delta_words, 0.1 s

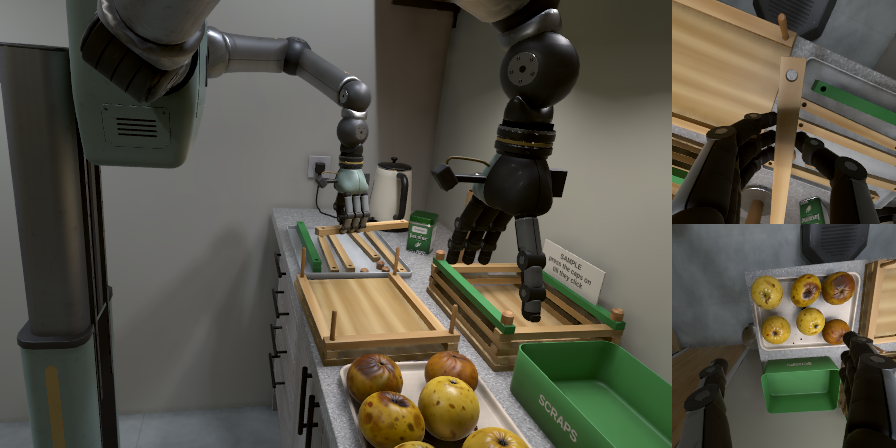R 210 219 530, 0 100 0, -19 0 98, 126, tips 0 -75 145, 23 74 147, 0 74 147, -23 74 147. L 60 373 1156, 4 100 -6, -48 7 87, 16, tips 0 19 144, 23 -15 146, 0 -15 146, -23 -15 146. Base. Camera 521, 3 31 95, 100 -8 0

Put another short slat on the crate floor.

R right 0i500500500m500500500r500500500 L left 9 down 2 near 27 cw 9 close 15t500476489i500513495m500512495r500512495 B500500500
